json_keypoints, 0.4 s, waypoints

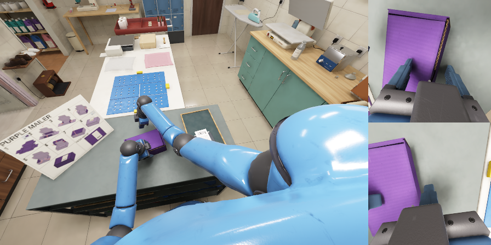R 664 -4 107, 13 29 -95, 99 -5 12, 0. L 504 4 79, 34 -25 -91, -94 -2 -35, 75. Base. Camera 87 -49 819, 55 -24 -80, -42 -91 -1
{"right": {"points": [648.0, -38.9, 220.6, 654.2, -3.3, 105.8, 674.1, -4.4, 108.3]}, "left": {"points": [463.0, 33.7, 187.4, 459.8, 2.7, 62.2, 548.3, 4.6, 95.2]}, "base": [0.0, 0.0, 0.000]}

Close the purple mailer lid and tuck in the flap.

{"right": {"points": [648.7, -38.4, 220.9, 655.0, -2.8, 106.0, 674.8, -3.9, 108.5]}, "left": {"points": [462.0, 33.8, 185.3, 457.9, 2.8, 60.3, 546.4, 4.8, 92.3]}, "base": [0.2, -0.1, 0.000]}
